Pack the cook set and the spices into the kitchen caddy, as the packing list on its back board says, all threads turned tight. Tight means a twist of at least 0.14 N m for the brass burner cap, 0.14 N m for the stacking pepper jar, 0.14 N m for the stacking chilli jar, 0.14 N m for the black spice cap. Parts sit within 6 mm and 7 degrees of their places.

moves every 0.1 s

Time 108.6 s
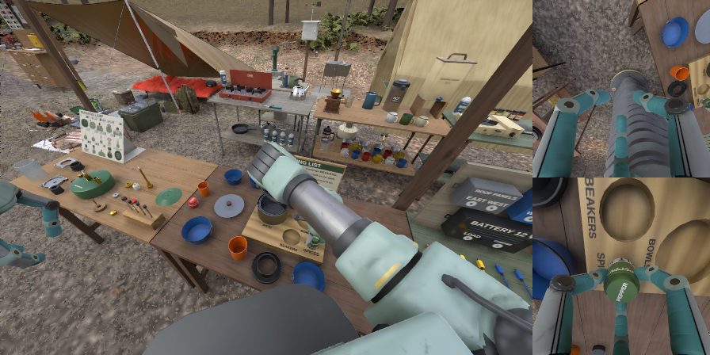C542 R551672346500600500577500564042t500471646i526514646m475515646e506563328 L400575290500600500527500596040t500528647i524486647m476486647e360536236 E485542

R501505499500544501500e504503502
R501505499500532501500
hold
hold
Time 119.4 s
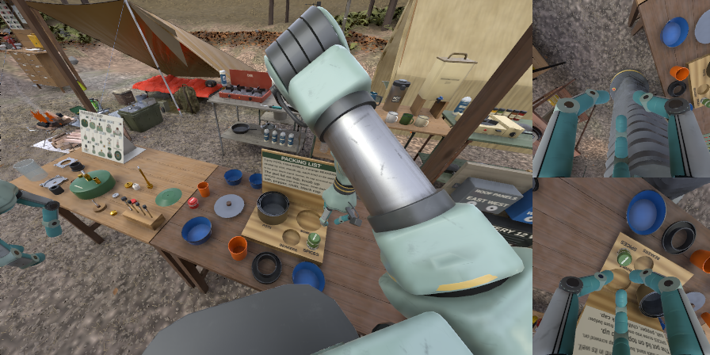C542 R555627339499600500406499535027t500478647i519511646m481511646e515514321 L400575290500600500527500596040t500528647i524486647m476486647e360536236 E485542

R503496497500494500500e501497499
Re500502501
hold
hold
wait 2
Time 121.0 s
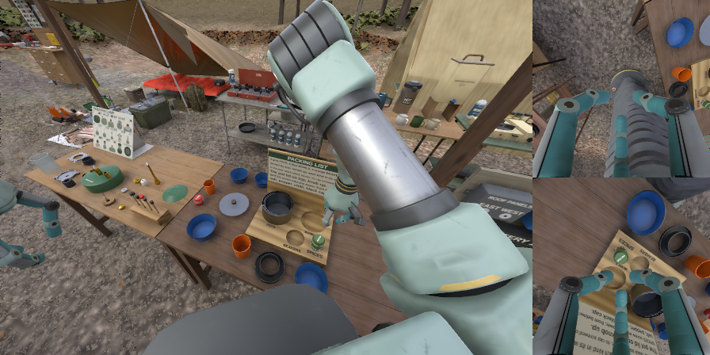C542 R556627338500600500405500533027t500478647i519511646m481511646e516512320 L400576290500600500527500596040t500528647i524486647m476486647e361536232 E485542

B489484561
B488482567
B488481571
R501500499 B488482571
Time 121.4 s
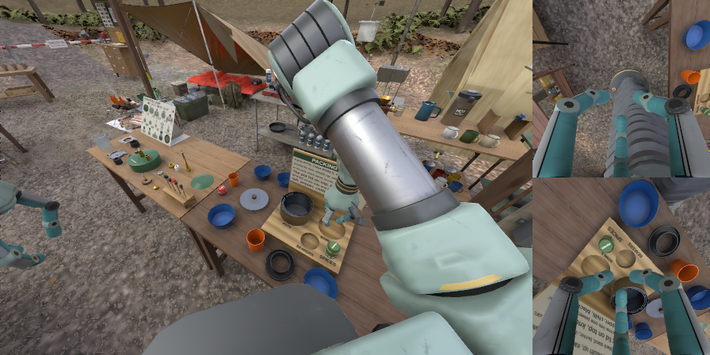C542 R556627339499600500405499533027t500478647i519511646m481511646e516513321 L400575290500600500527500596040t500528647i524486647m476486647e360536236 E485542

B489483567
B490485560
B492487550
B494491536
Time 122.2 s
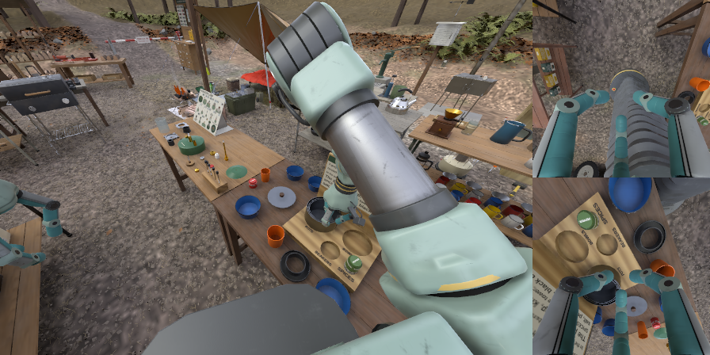C542 R555627339500600500405500532027t500478647i519511646m481511646e516513321 L400576290500600500527500596040t500528647i524486647m476486647e360536236 E485542

B492484541
B489479554
B488475563
B487472569
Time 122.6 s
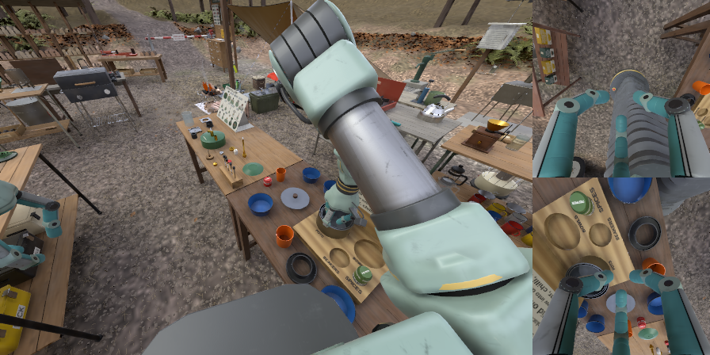C542 R556627338500600500405499533027t500478647i519511646m481511646e517512320 L401576289500600500527500596040t500528647i524486647m476486647e362535231 E485542

B486471572
B486472571
B488475566
B490478557
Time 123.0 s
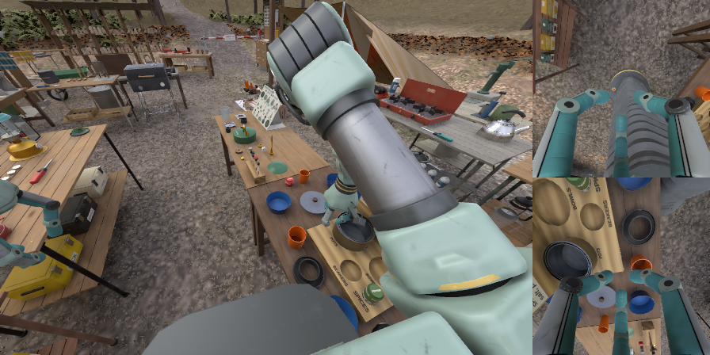C542 R555627339499600500405499533027t500478647i519511646m481511646e514513322 L400575290500600500527500596040t500528647i524486647m476486647e360536233 E485542

B491482545
B493487532
B497494517
hold
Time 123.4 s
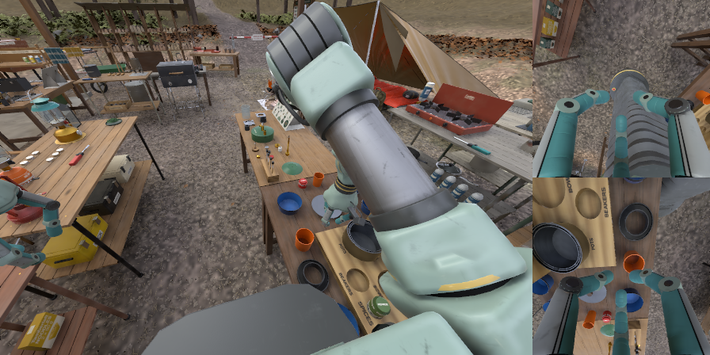C542 R555627339499600500405499532027t500478647i519511646m481511646e515513322 L400575290500600500527500596040t500528647i524486647m476486647e359536236 E485542

hold
hold
hold
hold
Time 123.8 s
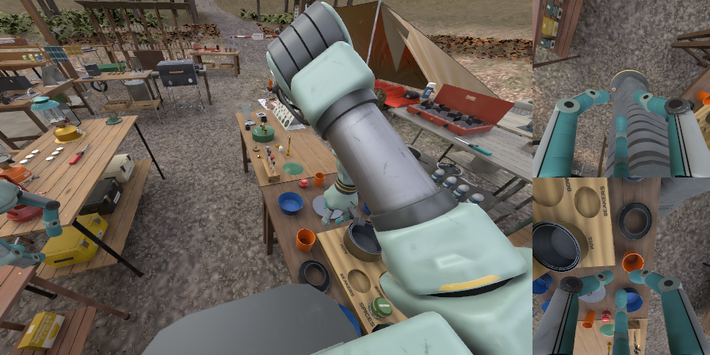C542 R556627338500600500405500532027t500478647i519511646m481511646e516513320 L400576290500600500527500596040t500528647i524486647m476486647e360536235 E485542

hold
hold
hold
hold
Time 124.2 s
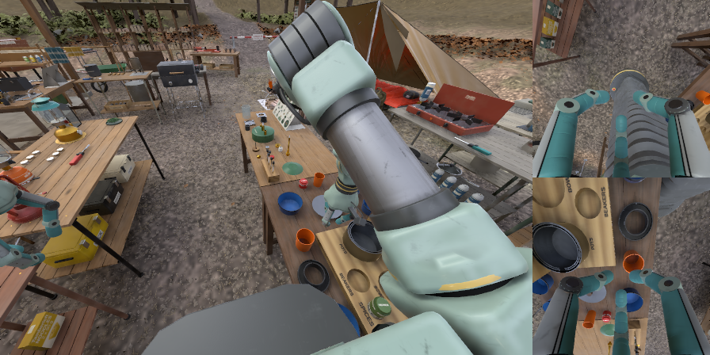C542 R555627339499600500405499533027t500478647i519511646m481511646e516513321 L400575290500600500527500596040t500528647i524486647m476486647e359536236 E485542

hold
hold
hold
R502500499 L502499499
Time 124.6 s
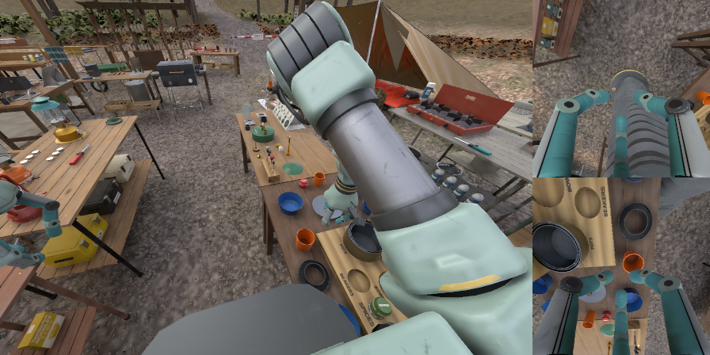C542 R555627338500600500405499532027t500478647i519511646m481511646e516513321 L400576290500600500527500596040t500528647i524486647m476486647e360536236 E485542

R502504499e499507501 L502503499e500505502
R501512499e499515500 L502512499e500513502
R501522499e499524501 L501521499e500522502
R501530499e499531502 L501529499e500528502
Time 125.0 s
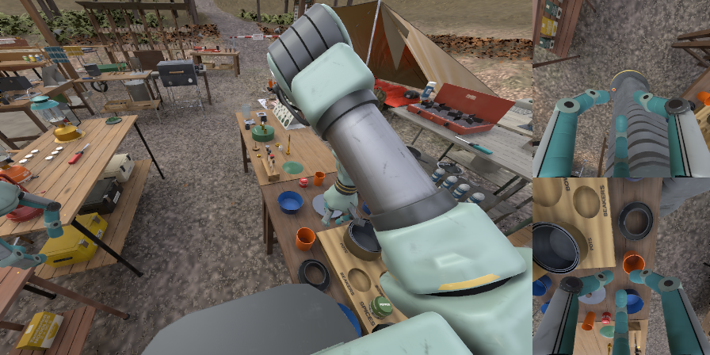C542 R555628339499600500405499533027t500478647i519511646m481511646e516513321 L400576290500600500527500596040t500528647i524486647m476486647e359536236 E485542

R501531499e499533502 L501530499e500530502
R501529499e499531501 L502529499e500529502
R502526499e499529500 L502526499e500528502
R502524499e499528499 L502524499e501526502
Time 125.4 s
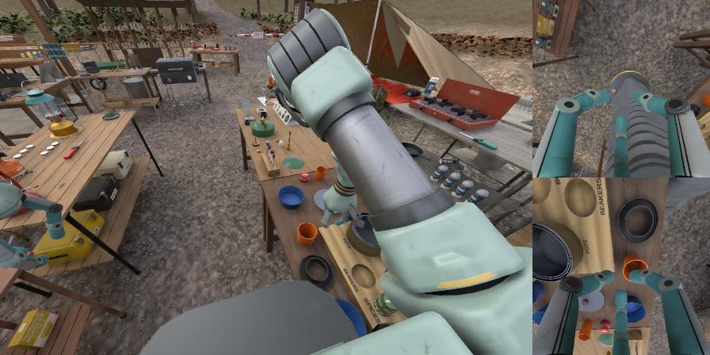C542 R555629339500600500405499532027t500478647i519511646m481511646e516515322 L400577290500600500527500596040t500528647i524486647m476486647e359538236 E485542

R502520499e498524497 L502519499e501524503
R501512499e498516497 L502511499e501516503
hold
R501500499
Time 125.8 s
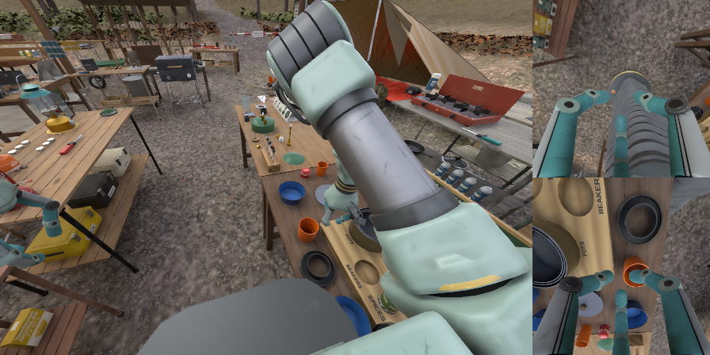C542 R555626339499600500405499532027t500478647i519511646m481511646e516512321 L400575290500600500527500596040t500528647i524486647m476486647e360535236 E485542

hold
hold
hold
hold
E495500
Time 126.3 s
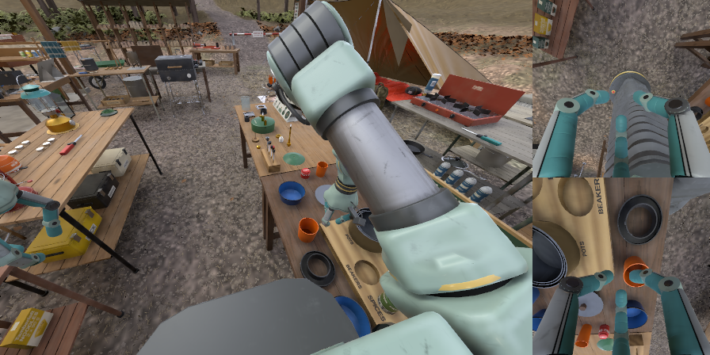C542 R555627339499600500405499532027t500478647i519511646m481511646e516513321 L400575290500600500527500596040t500528647i524486647m476486647e360536236 E485542

L501499499 E474502
E442504
E408506
E384508
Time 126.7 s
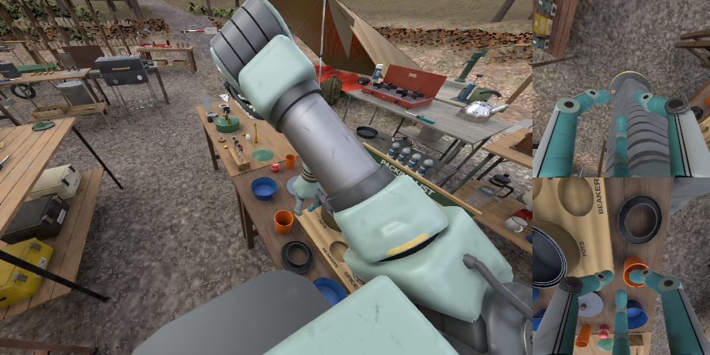C543 R526627349499600500400499507027t500478647i519511646m481511646e492512322 L389575262500600500501500600040t500528647i524486647m476486647e363535200 E470543

E376508
E387507
E413506
hold
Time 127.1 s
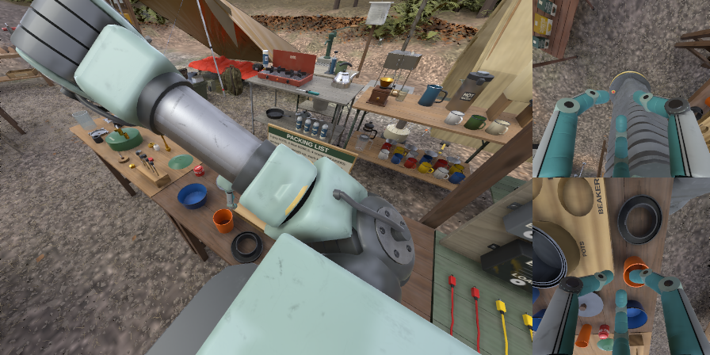C545 R471626349499600500407499462027t500478647i519511646m481511646e453512309 L387575209500600500456500590040t500528647i524486647m476486647e392535142 E444545

hold
hold
hold
hold
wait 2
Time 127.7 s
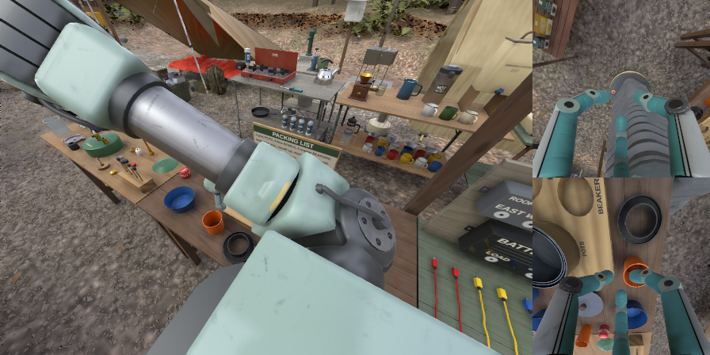C545 R465626347499600500409499457027t500478647i519511646m481511646e449512307 L388575204500600500452500588040t500528647i524486647m476486647e396535137 E441545

R504501497500506500500
R507503494500513500500
R510507491500524500500
R512511489500533500500e491515496
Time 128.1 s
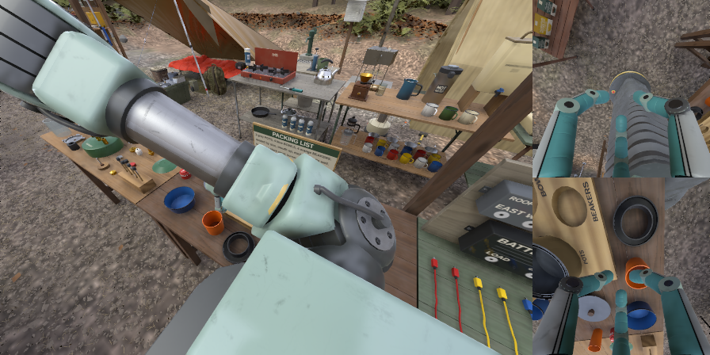C545 R467627346500600500405500470027t500478647i519511646m481511646e448513306 L388575204500600500452500588040t500528647i524486647m476486647e396535137 E441545

R513514487500544500500e490519496
R513517487500552500500e489521497
R513518488500557500500e489523498
R512519489500560500500e490524499
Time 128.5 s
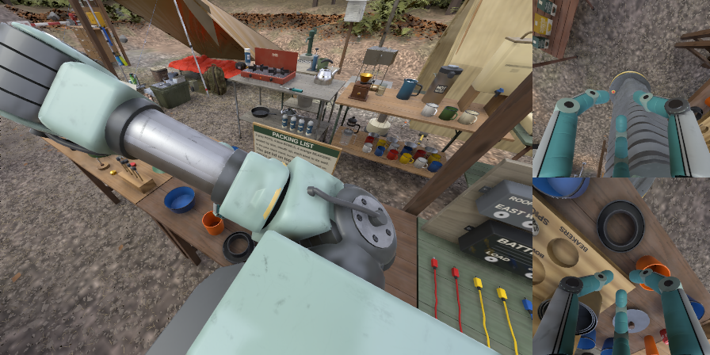C545 R471633341500600500406500535027t500478647i519511646m481511646e445520305 L388575204500600500452500588040t500528647i524486647m476486647e396535137 E441545

R511519490500561500500e491523500
R510520490500561500500e493523503
R510520491500560501500
R509521492500558501500
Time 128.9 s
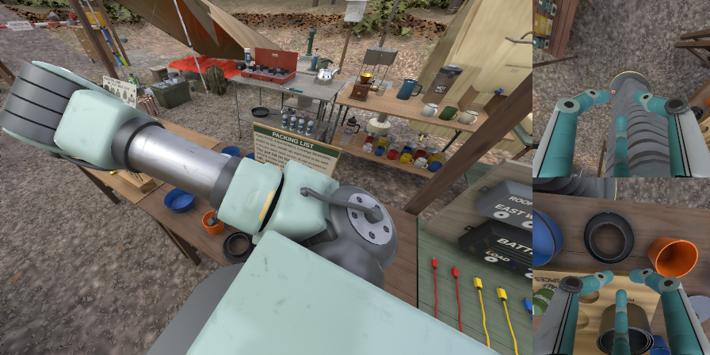C545 R474640338500600500445500583027t500478647i519511646m481511646e442528305 L388575204500600500452500588040t500528647i524486647m476486647e396535137 E441545

R508521493499552501500
R506521495499544500500e498518509
R505518496500533500500e499515508
R504514498500523500500e499512506
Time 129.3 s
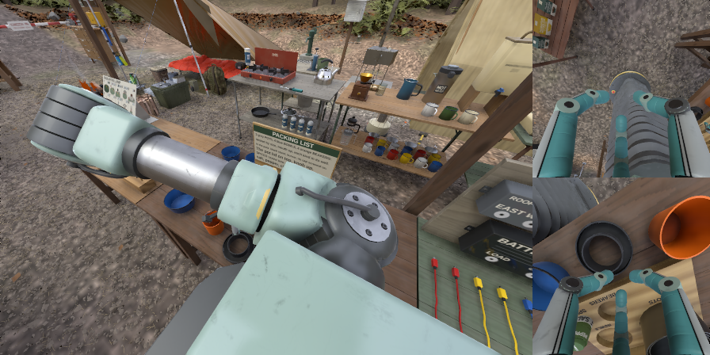C545 R476647336500600500497500600027t500478647i519511646m481511646e441534308 L388575204500600500452500588040t500528647i524486647m476486647e396535137 E441545

R503508498500513500500
hold
hold
hold
hold
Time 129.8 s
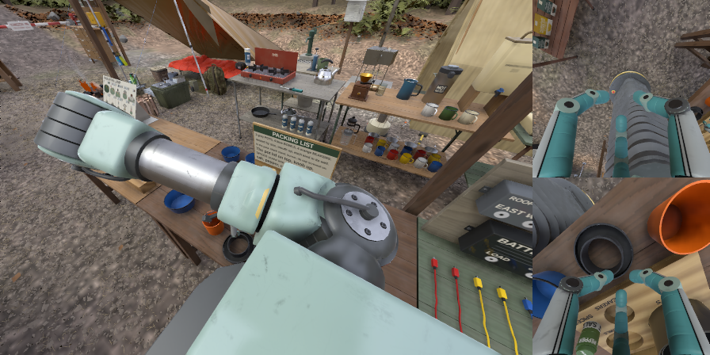C545 R476649335500600500508500600027t500478647i519511646m481511646e440536309 L388575204500600500452500588040t500528647i524486647m476486647e396535137 E441545

R502505500
R502512500500500501500
R502520500
R501525500
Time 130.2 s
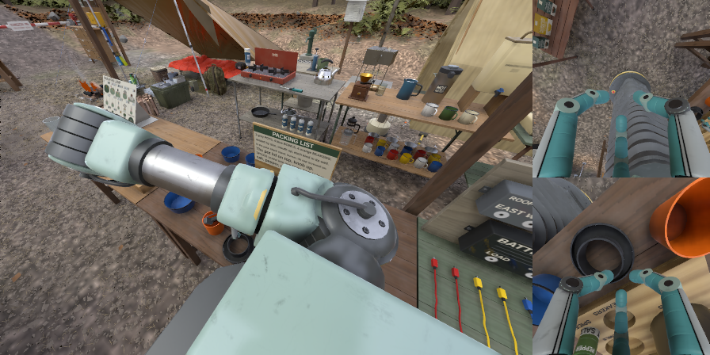C545 R476654335500600500508500600027t500478647i519511646m481511646e440540309 L388575204500600500452500588040t500528647i524486647m476486647e396535137 E441545

R502525500
R501522500
R501516500e499515502
R501512500
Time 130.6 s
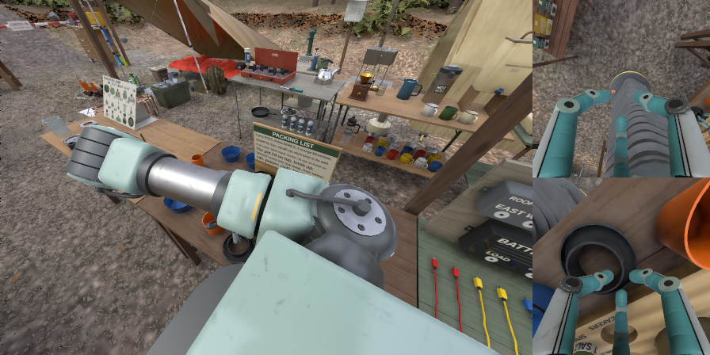C545 R476661335500600500508500600027t500478647i519511646m481511646e439549310 L388575204500600500452500588040t500528647i524486647m476486647e397535137 E441545

R502507500
hold
hold
Rt500505500i497498500m503499500
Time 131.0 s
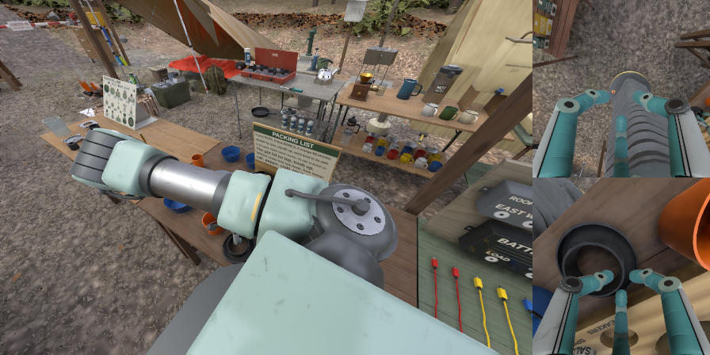C545 R476663335499600500508500600027t500479647i519511646m481511646e439550310 L388575204500600500452500588040t500528647i524486647m476486647e396535137 E441545

Ri496498500m503498500
Rt500505500i496497500m503498500
Rt500505500i496497500m503498500
Rt500505500i496497500m504498500
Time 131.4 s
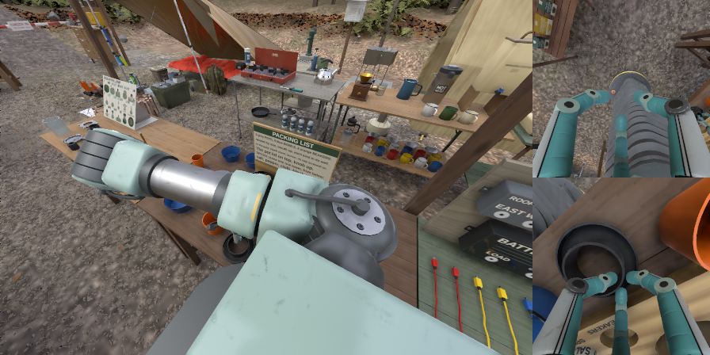C545 R476663335499600500508500600016t500486647i514508647m485509646e439550310 L388575204500600500452500588040t500528647i524486647m476486647e396535137 E441545

Rt500505500i495498500
Rt500505500i495498500m504498500
Rt500505500i495498500m504498500
Rt500506500i495497500
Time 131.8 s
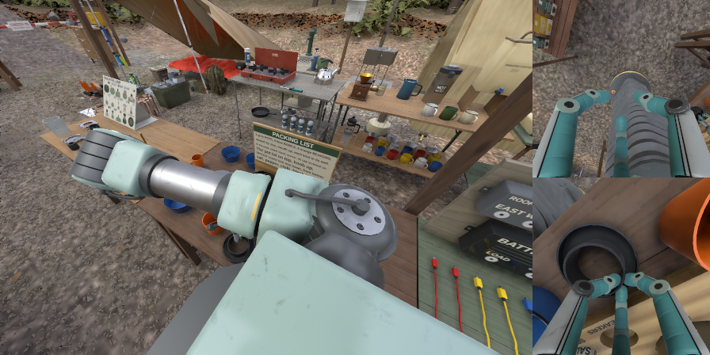C545 R476663335499600500508500600006t500491647i509506647m489506646e439550310 L388575204500600500452500588040t500528647i524486647m476486647e396535137 E441545

Rt500500499i500499499m504498500
Rt500503498i498498498m501499499
Rt500513492i484490489m514491491
Rt500524485i473483479m525485480
Rt500530479i468480470m531481471
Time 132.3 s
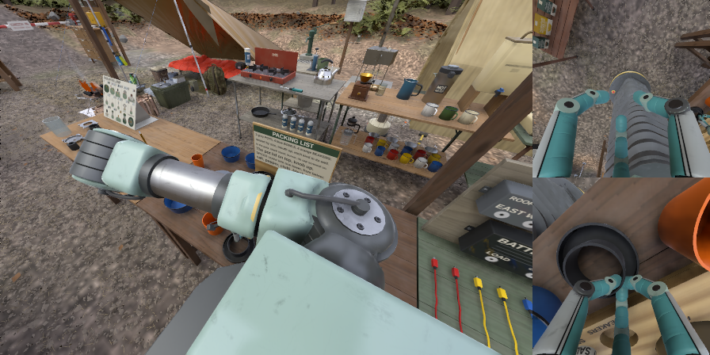C545 R476663335499600500508500600000t500493646i504505645m493505645e439550310 L388575204500600500452500588040t500528647i524486647m476486647e396535137 E441545

Rt500527482i474481477m527483476
Rt500521487i482484484m522486483
hold
hold
R501493500i482483484
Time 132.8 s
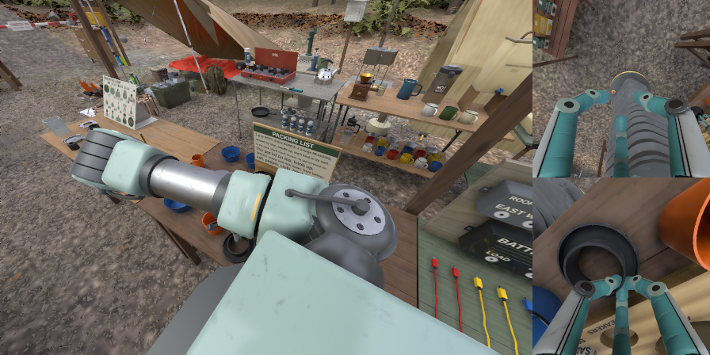C545 R476663335499600500508500600000t500493646i504505645m493505645e439550310 L388575204500600500452500588040t500528647i524486647m476486647e396535137 E441545

R501486501
R502475503500501500500
R504465506500502500500i479485483
R507455514500503500500t500522485i478484480m523485481e512452511
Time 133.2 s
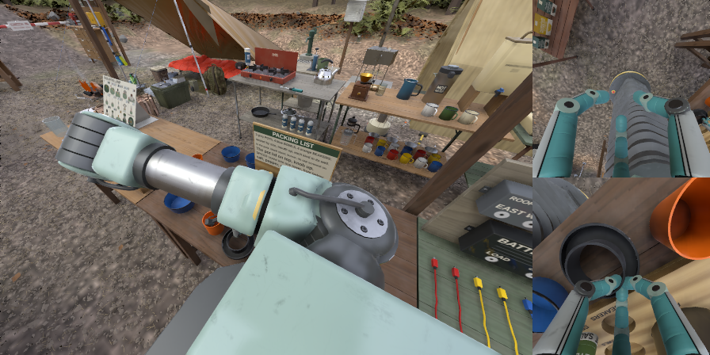C545 R477654336500600500510500600000t500493646i504506645m493505645e440544310 L388575204500600500452500588040t500528647i524486647m476486647e397535137 E441545

R510450522500504500500t500525483i475482477m526484478e519446518
R514450532500505500500t500527481i472481473m529482474e522450521
R517454540500506500500t500528479i471480471m530482472e521461520
R519461546500507500500e518475520
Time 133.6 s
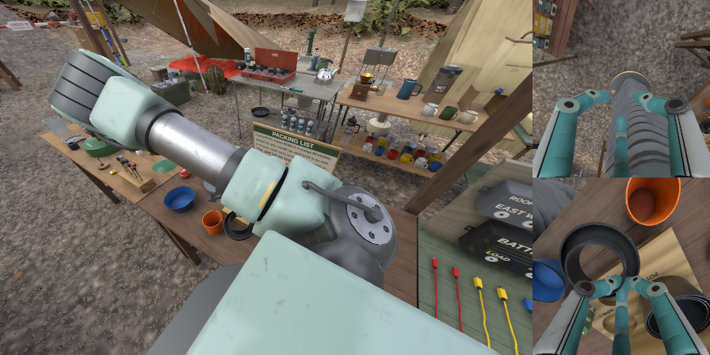C545 R480639346499600500515500599000t500493646i503506645m493505645e446527316 L388574204500600500452500588040t500528647i524486647m476486647e396535137 E441545

R520466550500508500500e516486522
R521472552500508500500t500528480e518491527
R522476555500507500500e521494532
R523482556500507500500e524498535
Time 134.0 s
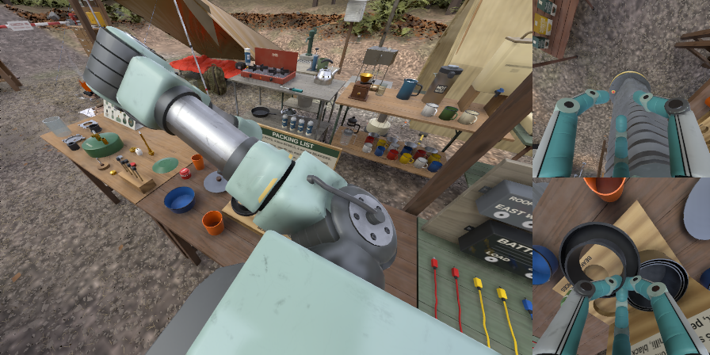C545 R487629365499600500525500597000t500494646i503506645m493505645e453522325 L388575204500600500452500588040t500528647i524486647m476486647e396535137 E441545

R523487558500507500500e524504536
R523494558500507500500e524512538
R523500558500506499500e524517538
R521508552500505499500e522524536
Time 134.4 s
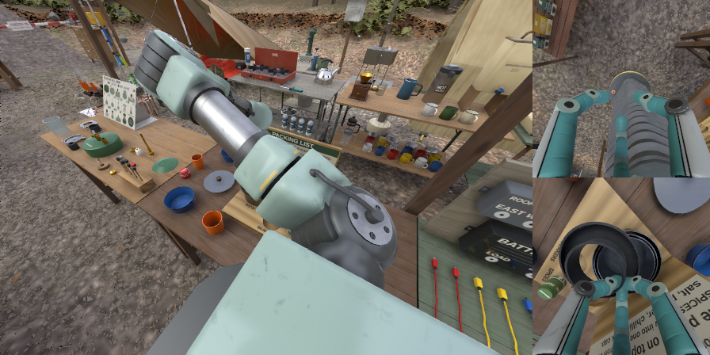C545 R495627385500600500532500595000t500494646i503506645m493505645e462524338 L388574204500600500452500588040t500528647i524486647m476486647e396535137 E441545

R517515544500504500500
R512518530
R508517519501502500500
R504511509
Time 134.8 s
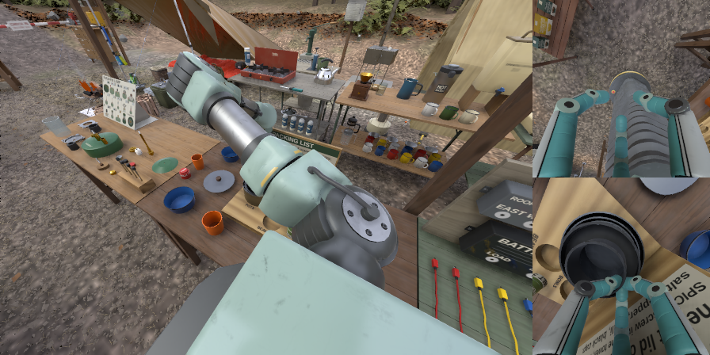C545 R498633395500600499535500594000t500494646i503506645m493505645e467533347 L388574204500600500452500588040t500528647i524486647m476486647e396535136 E441545

hold
R501500500
hold
hold
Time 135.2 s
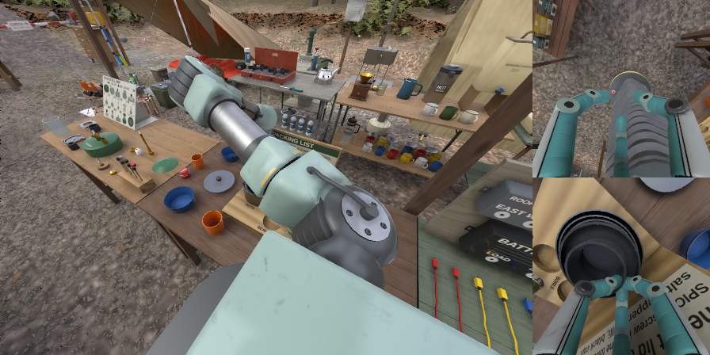C545 R499634396500600500536500593000t500494646i503506645m493505645e467534348 L388574204500600500452500588040t500528647i524486647m476486647e396535137 E441545

hold
R502498497500500501500
R502499495
R502506495
R501514497
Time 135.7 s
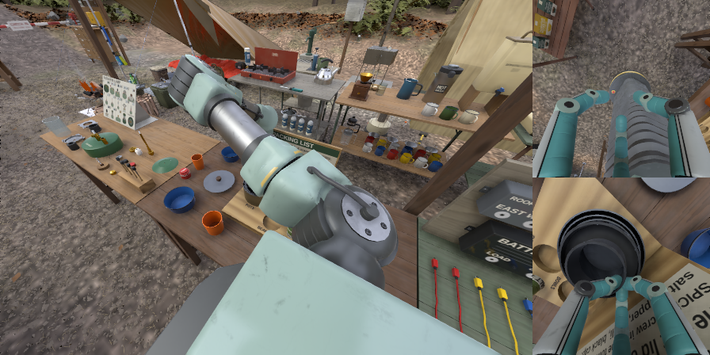C545 R499634395500600500536500593000t500494646i503506645m493505645e467534348 L388574204500600500452500588040t500528647i524486647m476486647e396535137 E441545

R501523498501500500500
R500528498504500499500e494521500
R499529497508500497500e486523493
R498526495512500495500e480521486
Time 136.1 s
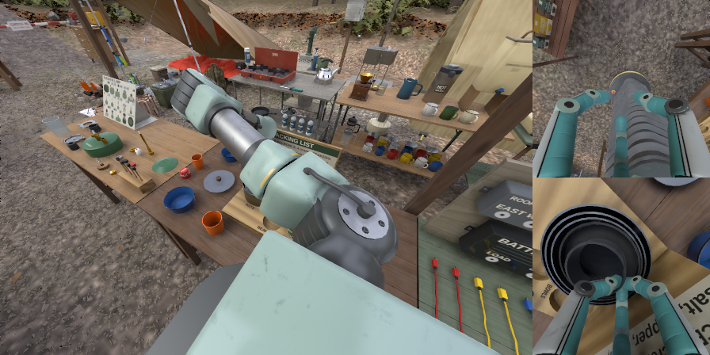C545 R499643395501600504536496593000t500494646i503506645m493505645e466541348 L388574204500600500452500588040t500528647i524486647m476486647e396535136 E441545

R498522494515500493500e475522480
R499518494516500493500
R500515495515500493500
R501513496514500494500
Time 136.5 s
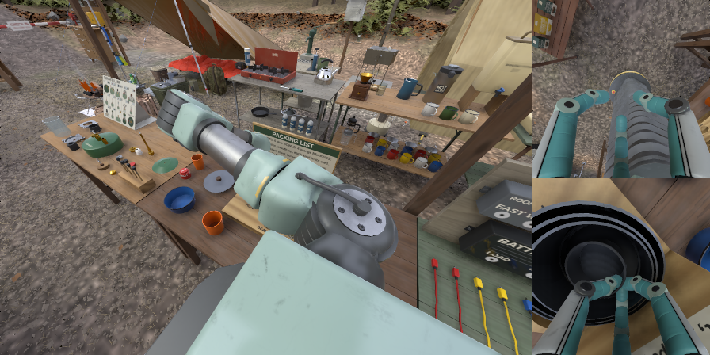C545 R498651394509597522534477591000t500494646i503506645m493505645e457548341 L388575204500600500452500588040t500528647i524486647m476486647e396535137 E441545

R501510498512500495500
R501508500510500496500
hold
R501502500m530481472
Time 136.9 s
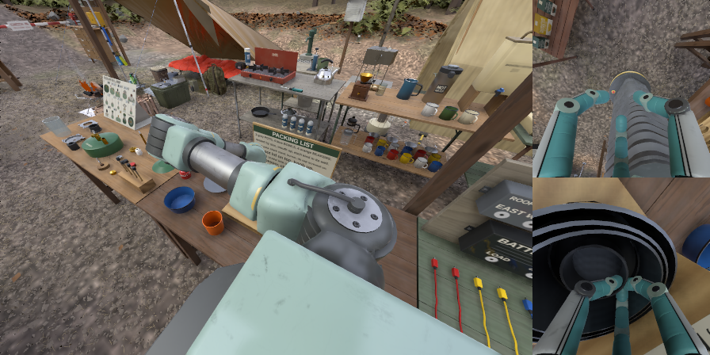C545 R498654394514593533533464587000t500494646i503507645m493506645e452556335 L388575204500600500452500588040t500528647i524486647m476486647e396535137 E441545

hold
R502500499501500500500
hold
hold
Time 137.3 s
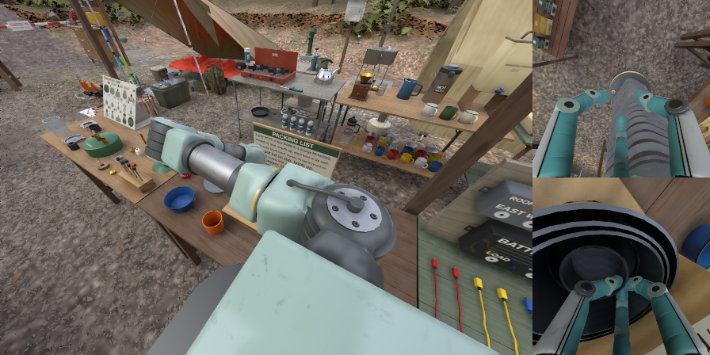C545 R498654394514593534533463587000t500494646i503507645m493506645e451557334 L388575204500600500452500588040t500528647i524486647m476486647e396535137 E441545

R501499500
Rt500514492i484488488m517489488
Rt500499500i499500500m501500500
Rt500499500i501501500m499501500
Rt500498499i502501499m498501499
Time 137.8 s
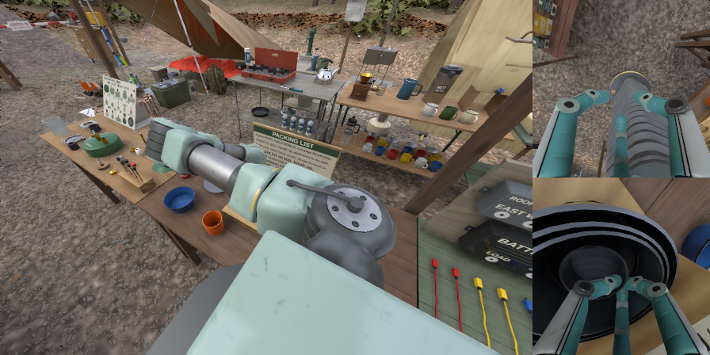C545 R498654394514593534533463587003t500492646i504508646m491507646e451557334 L388575204500600500452500588040t500528647i524486647m476486647e396535137 E441545

R501499500t500498499i502501499
Ri502500499m501499499
Rt500499500
Rt500497501i503499501m500499501
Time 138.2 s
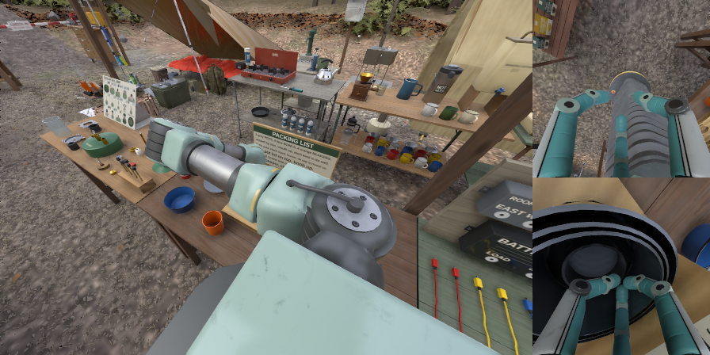C545 R498654394514593534533463587005t500490646i507508645m491507645e451557334 L388575204500600500452500588040t500528647i524486647m476486647e396535137 E441545

Rt500497501i504499502m498500501
Rt500497501i504499502
R501498500i503499501m498500501
R501496500
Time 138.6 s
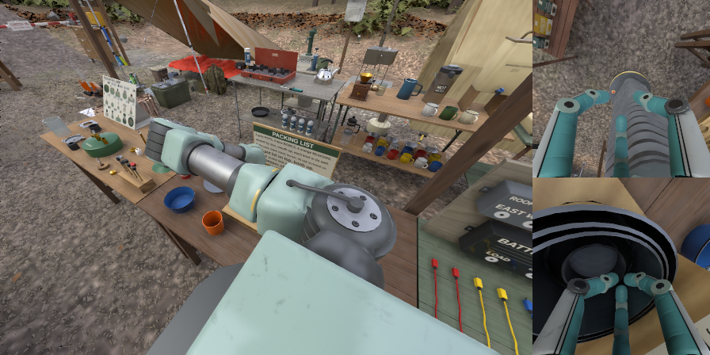C545 R498654394514593534533463587010t500487647i510507646m489507646e451557334 L388575204500600500452500588040t500528647i524486647m476486647e396535137 E441545

R501490499i502500500
R501483497i501500500
R500475495497500501500
R499468495492500503500e513453512
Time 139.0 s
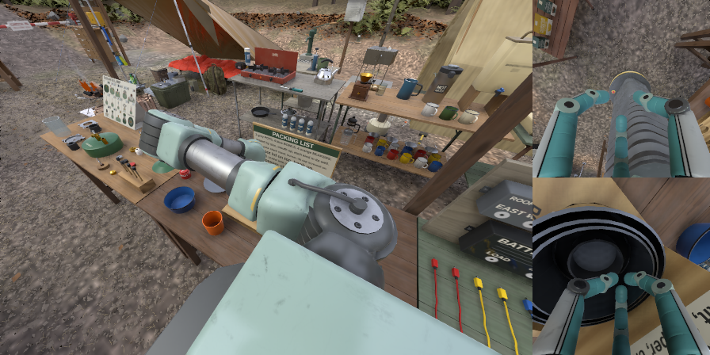C545 R498649393514593534533464587011t500486647i512507646m488507647e451553333 L388575204500600500452500588040t500528647i524486647m476486647e396535137 E441545

R500463496490500504500
R501459498492498503500
R502453498496493502500
R502446498498488501500e512449494
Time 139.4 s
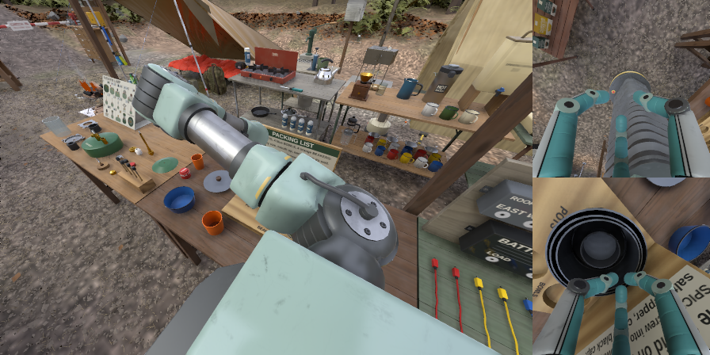C545 R498636392510596525532473591011t500486647i512507646m488507647e456535336 L388574204500600500452500588040t500528647i524486647m476486647e396535137 E441545

R503438497498482500500e516441491
R503432496498477500500e522436488
R505430495498473500500t500499500i501500500m499500500e526435485
R507430493497471500500e530438482
